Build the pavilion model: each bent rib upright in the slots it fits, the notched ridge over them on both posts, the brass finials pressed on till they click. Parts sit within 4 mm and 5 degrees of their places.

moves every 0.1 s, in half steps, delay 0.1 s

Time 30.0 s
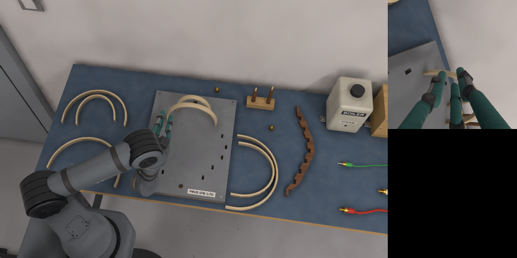C562 R474824432519529594462414534026e466746364

R464506526477512528500
R463506527477514528500
R463506527478514526500
R464504526477514525500
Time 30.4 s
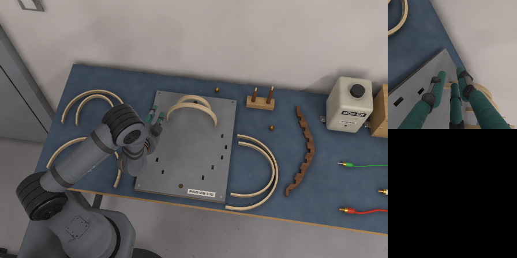C562 R466826438519548586485415551026e454733375

R464504526477516525500
R464504526477518525500
R464504526478518524500
R465504528477520522500e448460533
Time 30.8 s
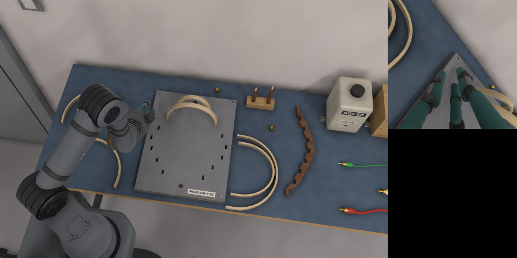C562 R458827444518565574508424565026e441721383

R466504525477520522500
R464504526477520522500
R464504526477522522500
R463506525477524519500
